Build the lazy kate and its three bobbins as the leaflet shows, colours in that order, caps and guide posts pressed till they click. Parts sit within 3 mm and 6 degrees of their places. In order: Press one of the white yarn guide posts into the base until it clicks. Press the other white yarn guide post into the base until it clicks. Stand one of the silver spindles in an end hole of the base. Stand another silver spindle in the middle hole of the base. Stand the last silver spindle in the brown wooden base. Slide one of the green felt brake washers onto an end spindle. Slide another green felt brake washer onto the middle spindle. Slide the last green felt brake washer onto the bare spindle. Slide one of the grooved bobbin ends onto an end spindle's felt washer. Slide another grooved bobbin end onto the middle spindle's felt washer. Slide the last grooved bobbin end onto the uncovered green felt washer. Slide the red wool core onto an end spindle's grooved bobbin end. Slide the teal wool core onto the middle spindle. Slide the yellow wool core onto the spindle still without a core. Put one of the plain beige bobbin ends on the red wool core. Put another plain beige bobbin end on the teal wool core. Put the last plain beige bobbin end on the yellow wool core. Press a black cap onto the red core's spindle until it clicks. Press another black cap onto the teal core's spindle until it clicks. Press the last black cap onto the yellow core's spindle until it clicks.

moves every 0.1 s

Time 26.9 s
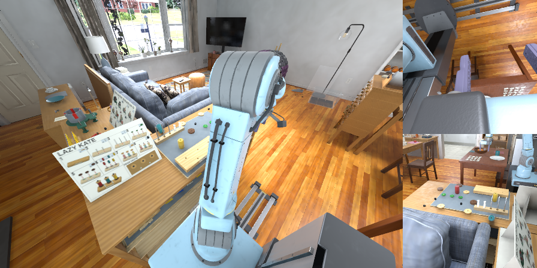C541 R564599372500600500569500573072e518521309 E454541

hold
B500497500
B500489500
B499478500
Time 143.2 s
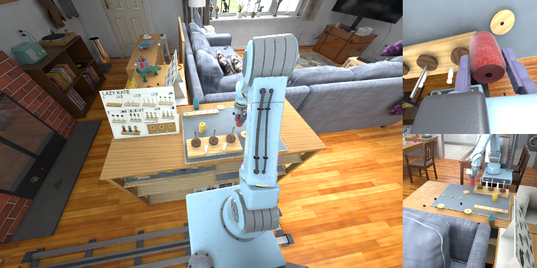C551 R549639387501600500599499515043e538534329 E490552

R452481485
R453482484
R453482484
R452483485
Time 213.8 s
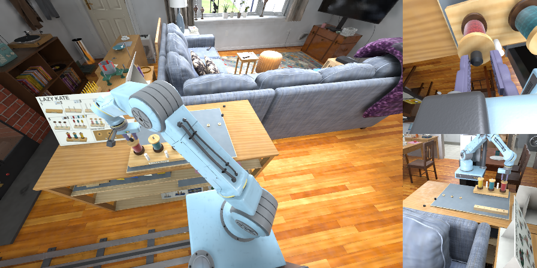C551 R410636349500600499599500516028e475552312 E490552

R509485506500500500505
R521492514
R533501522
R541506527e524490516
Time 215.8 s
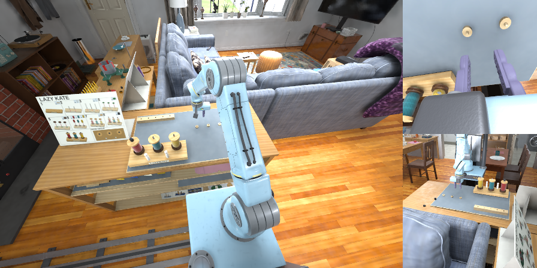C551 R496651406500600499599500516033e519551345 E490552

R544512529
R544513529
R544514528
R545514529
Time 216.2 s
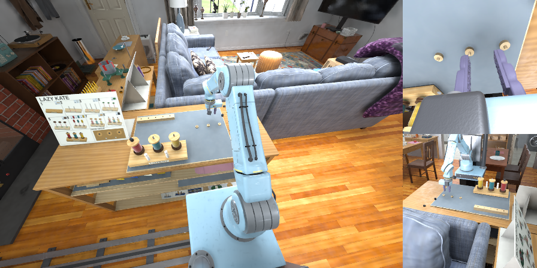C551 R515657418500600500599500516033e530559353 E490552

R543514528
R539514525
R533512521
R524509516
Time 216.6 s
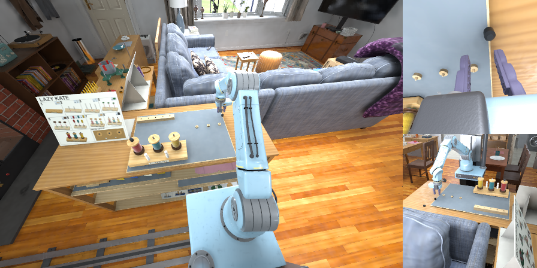C551 R532663429500600500599500516033e539569360 E490552

R514506510
R506502504
hold
hold
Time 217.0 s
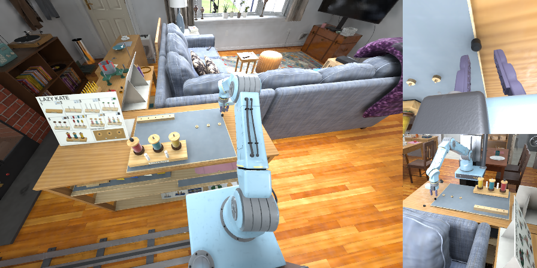C551 R536664432500600500599500516033e541572361 E490552

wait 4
R499500500
hold
hold
hold
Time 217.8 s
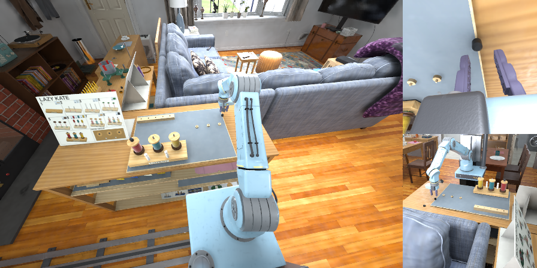C551 R536664432500600500599500516033e541572361 E490552

R501504500
R501508500
R501513500
R501515500
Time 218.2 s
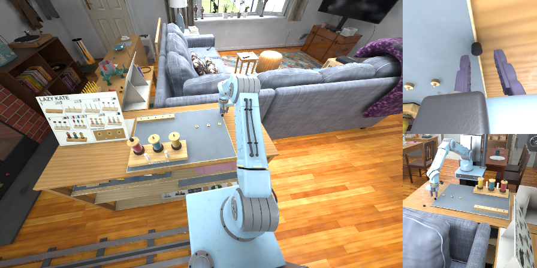C551 R536668432500600500599500516033e541574362 E490552

R501515500
R500513500
R500511500
R500509500
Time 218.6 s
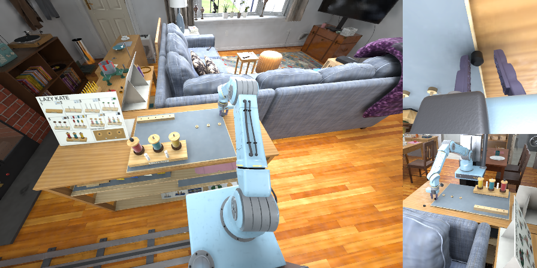C551 R536674432500600500599500516033e541577364 E490552

R501505500
hold
R501500500
R501500500500500500476
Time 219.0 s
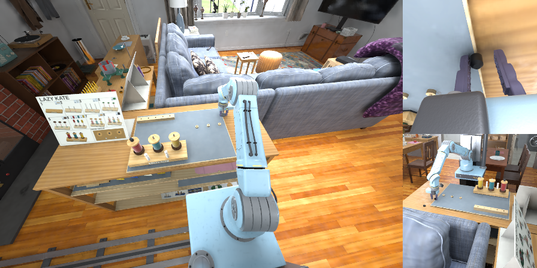C551 R537675432500600500599500516033e541578364 E490552

hold
hold
hold
hold
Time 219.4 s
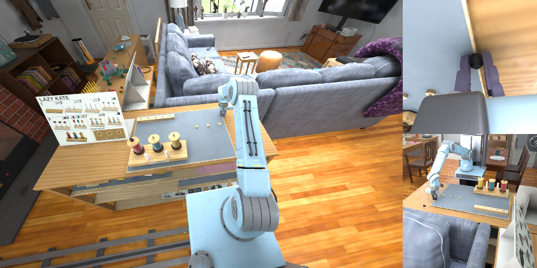C551 R537675432500600500599500516017e541578364 E490552

hold
R500499500
R500495500
R498490499
R491485494
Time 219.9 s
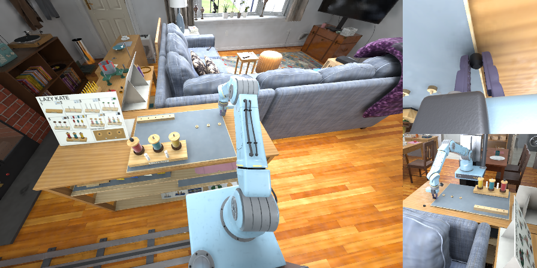C551 R536672432500600500599500516017e541577363 E490552

R482482487
R471480479
R465480473
R461480470
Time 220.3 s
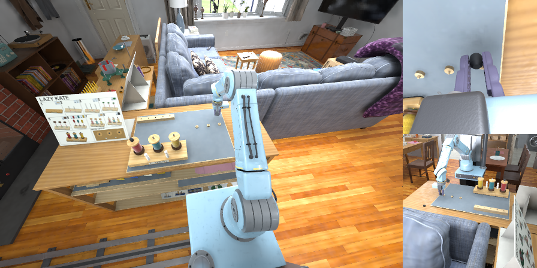C551 R523663422500600500599500515017e535565358 E490552

R460480470
R461481471
R461482470
R460482470
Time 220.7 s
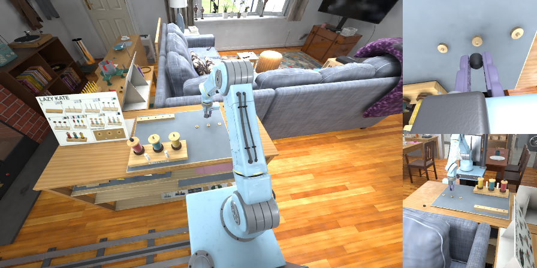C551 R506655409500600500599500516017e525554349 E490552

R460483470e483481480
R459483470
R460483470
R460484471
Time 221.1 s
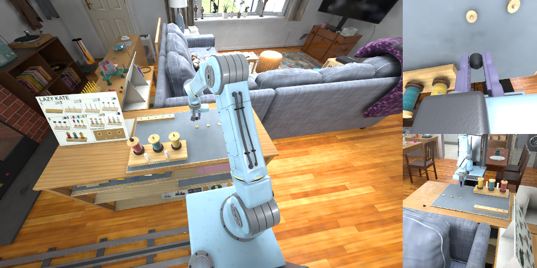C551 R489647396500600500599500516017e517546339 E490552

R459484470
R460485470
R459485470
R459485470
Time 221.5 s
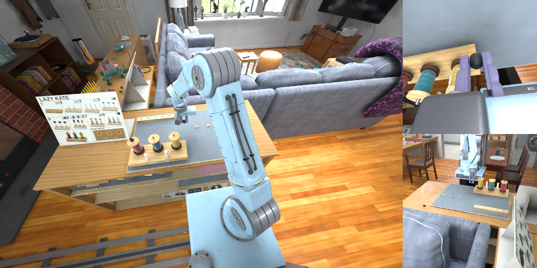C551 R471641382500600500599500516017e509541330 E490552

R459486469
R460487470
R460487470
R459488470
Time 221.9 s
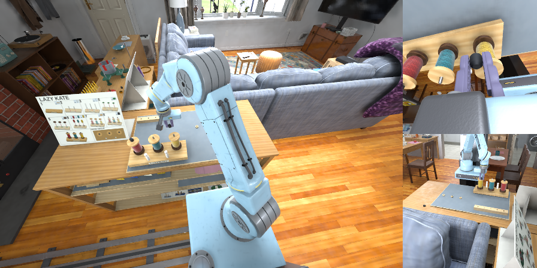C551 R453635369500600500599500516017e501538321 E490552

R459490470
R462492473
R469495476
R478498484
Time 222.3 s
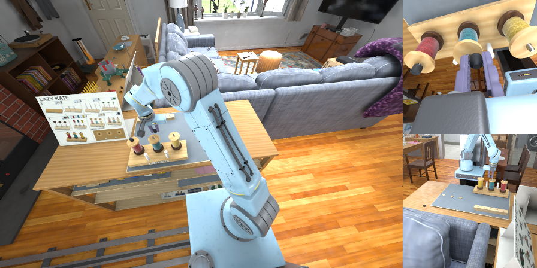C551 R438632358500600500599500516017e494538315 E490552

R487500490
R494501496
R498500499
hold
hold
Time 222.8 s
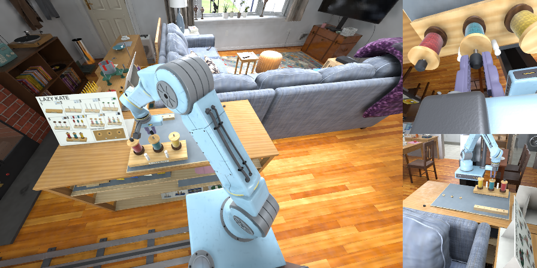C551 R436632356500600500599500516017e492539314 E490552

R501502496
R501505492
R501507493
R500509496499500500500
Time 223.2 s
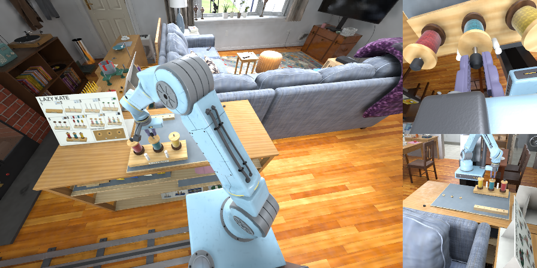C551 R436634354500600500599500516017e492538313 E490552

R500510499
R500509500
R500508500
R500507500
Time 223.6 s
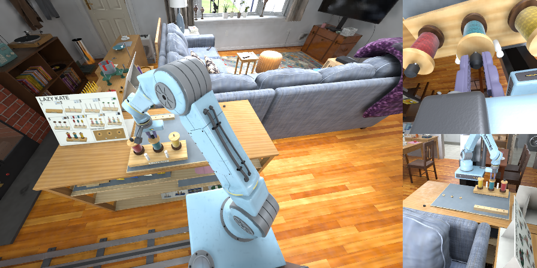C551 R436638354500600499599500516017e490540315 E490552

hold
R500504500
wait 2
R500502500
R500500500500500500514
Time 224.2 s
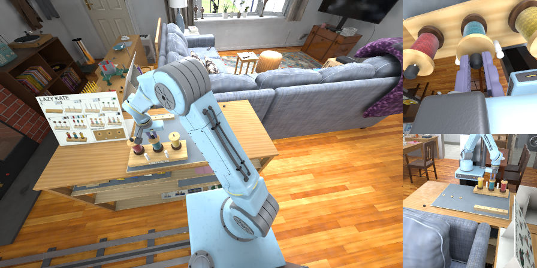C551 R436638354500600499599500516017e490540315 E490552

R500500500500500500511
hold
hold
R500499500
R499495500
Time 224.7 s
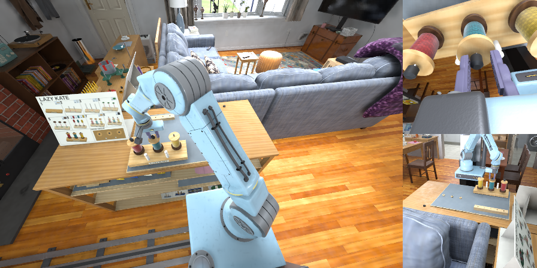C551 R436638354500600499599500516028e490540315 E490552

R499490500
R502486502
R506484506500499500505
R517490515499498499500
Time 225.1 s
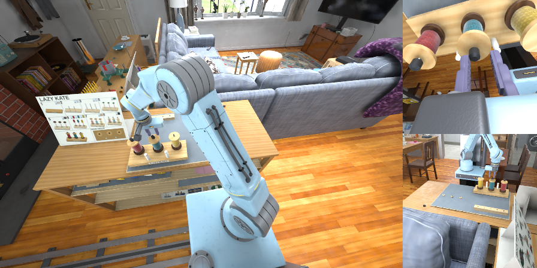C551 R437632355500600499599500516029e492538314 E490552

R527499524498495499500
R535505531496490499500
R537507532495486498500
R538508532495484497500
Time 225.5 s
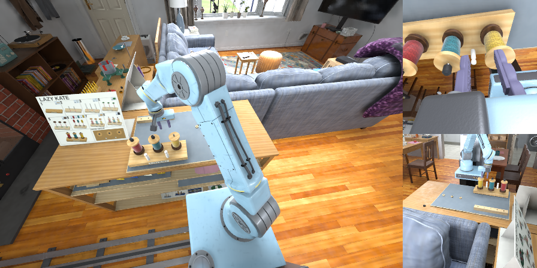C551 R451633367503600494596499529033e499539322 E490552

R538508532495484496500
R538508533495483496500
R538510533495483495500
R537510532495483495500
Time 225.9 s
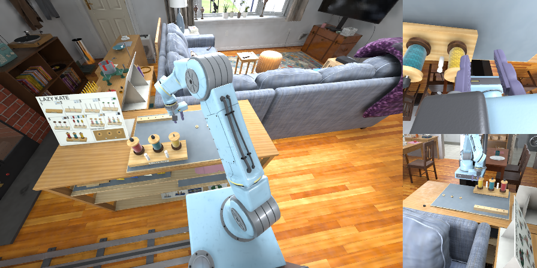C551 R467637381511599488585497553033e505544332 E490552

R537509532496483495500
R537510533497483495500
R537510533497483495500
R538511533497483494500
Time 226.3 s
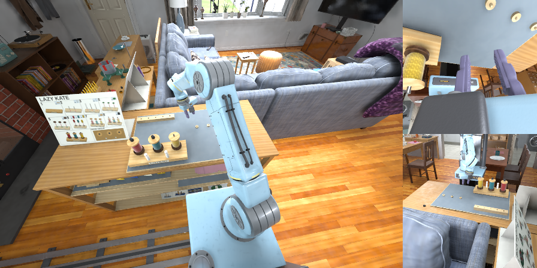C551 R483641395522597487568495573033e510551342 E490552

R538511533497483494500
R537511533498483494500
R538511533498483493500
R538511533499483493500
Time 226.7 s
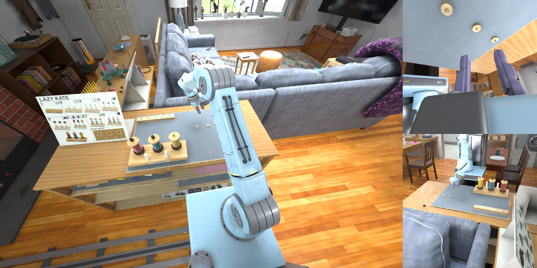C551 R500646410534594490547492588033e513560350 E490552

R537512534499483494500
R537512534500483494500
R536513534500483493500
R536513534501483493500
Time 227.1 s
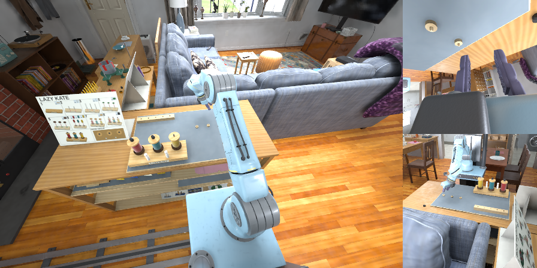C551 R516651425544590499522490597033e517568356 E490552

R536514535501483493500
R536514535502483494500
R535516535502483494500
R535517535502483494500
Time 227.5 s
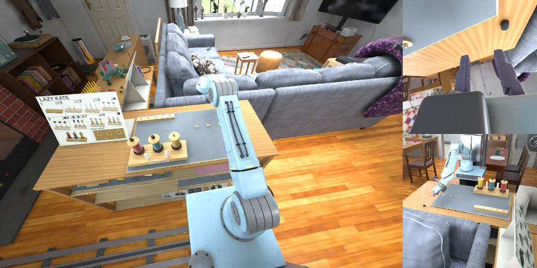C551 R532658440551585512495488599033e522578362 E490552

R533518534503485495500
R530518530503489497500
R525517526502493498500
R516513518
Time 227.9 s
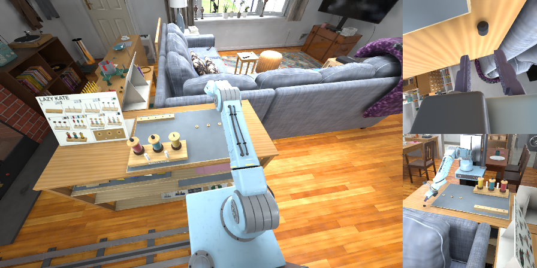C551 R545665453553581523478487597033e528590367 E490552

R510509511501499500500
hold
R500501501
hold
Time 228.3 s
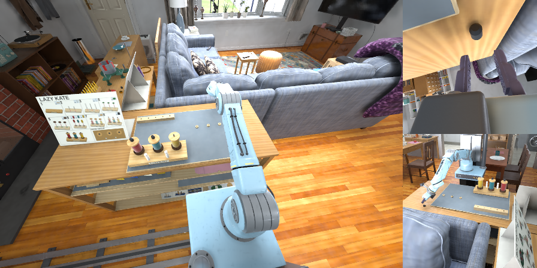C551 R548667456553581524477486596033e530594368 E490552

hold
R499503502
R498506503
R498511503
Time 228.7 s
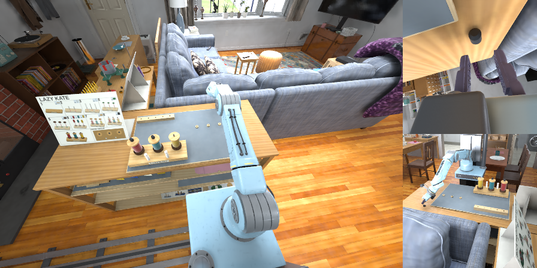C551 R547669456553581524477486596033e530596369 E490552

R498513503
R499513503
R499512502
R499510501
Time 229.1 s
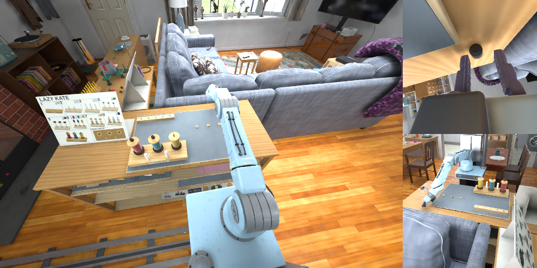C551 R547675457553581524477486596033e529602370 E490552

R499508501
R500504502
R500501503
hold
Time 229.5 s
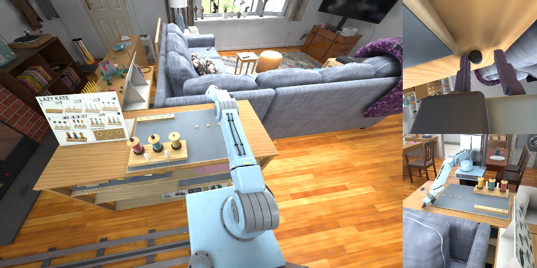C551 R546676458553581524477486596033e529605370 E490552

hold
hold
R500499500500500500476
hold
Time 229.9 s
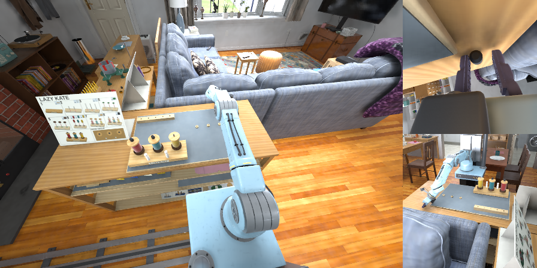C551 R546676458553581524477486596025e529605370 E490552

hold
hold
hold
hold
R500498500
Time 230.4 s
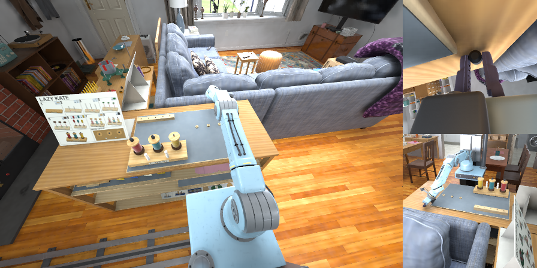C551 R546676458553581524477486596017e529605370 E490552

R500493499
R500485497
R499478495
R493476489502501500500
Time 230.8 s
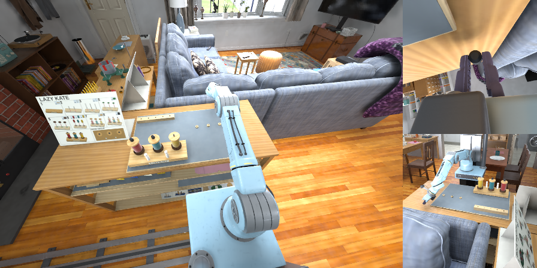C551 R546669457553581525477485596017e529599369 E490552

R484479479504503502500e495454489
R477481472507505505500
R476483471510507507500
R476486471512509509500
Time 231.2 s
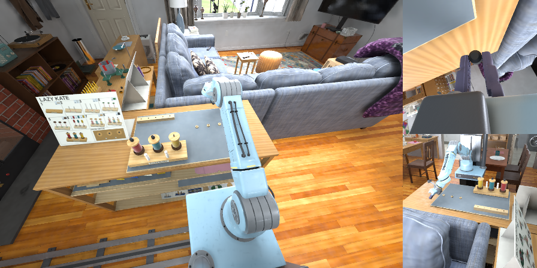C551 R536661445549582531487472595017e526578363 E490552

R477488472513510510500
R478488473512509510500
R477488474512509510500
R477488474512510511500
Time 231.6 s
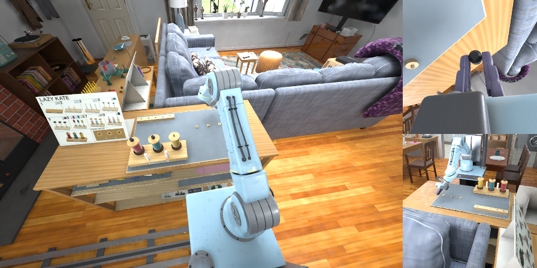C551 R526656433541582540505454588017e520562353 E490552

R477489473512510512500
R478490474511509512500
R477489474511509512500
R477489473511510512500
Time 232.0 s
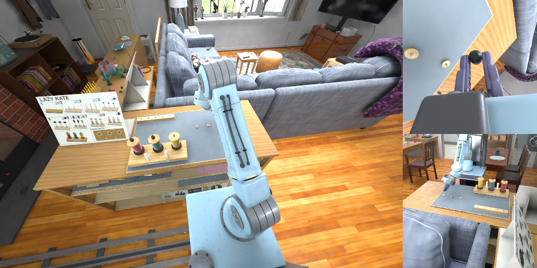C551 R516651422532581550527442577017e512552343 E490552

R477489473510510513500
R477490474509509513500e479484472
R478490474509508513500e476487471
R479491476508508512500
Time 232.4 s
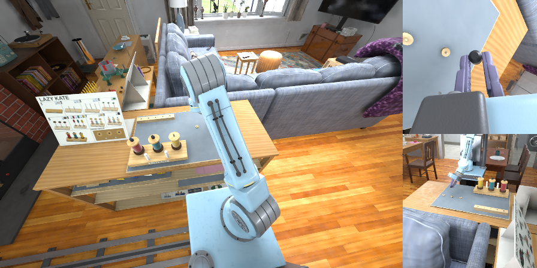C551 R507647410523579557547439564017e501544330 E490552

R482492479507507511500
R485493482506506510500e476496475
R485494482505506509500e489493481
R485494482506507510500e506489488
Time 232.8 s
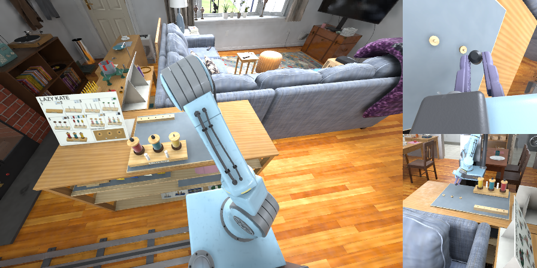C551 R500644402518576562561442554017e493542320 E490552

R484494482506507511500
R482492479506506512500
R479491476507507514500
R477490474507507516500
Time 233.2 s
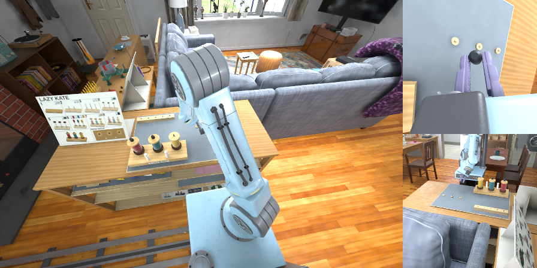C551 R491640392510572568577451541017e500535316 E490552

R476491473506507516500
R476491472506507516500
R476492473505507516500
R477492473505507517500
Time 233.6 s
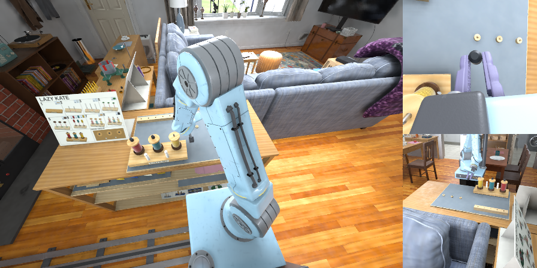C551 R481636380500568574591469529017e504530311 E490552

R477492473505507517500e499494487
R476492472504506517500
R474493470504506517500
R475494470503505515500
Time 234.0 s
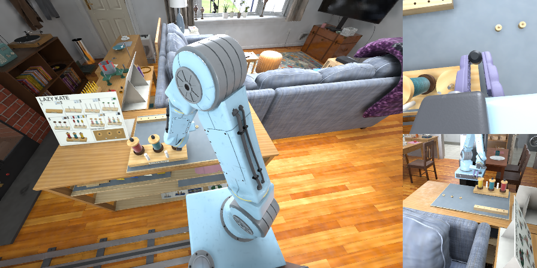C551 R470633367491561578598492518017e504528305 E490552

R475495469502503511500
R479496474502502507500
R485499483
R492501491
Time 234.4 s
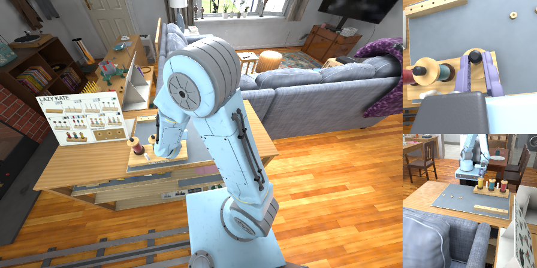C551 R462631357487559580599500516017e501528301 E490552

hold
hold
hold
hold
R499503500499500500500
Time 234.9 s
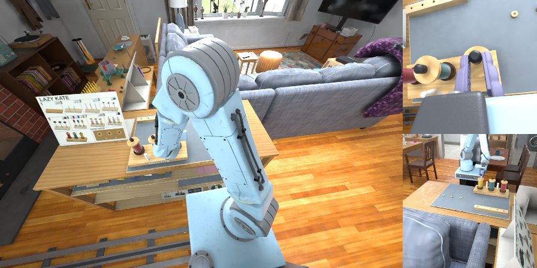C551 R462632357487559580599500516017e500528301 E490552

R499506501498500501500
R499507501
R500507500
R500507500
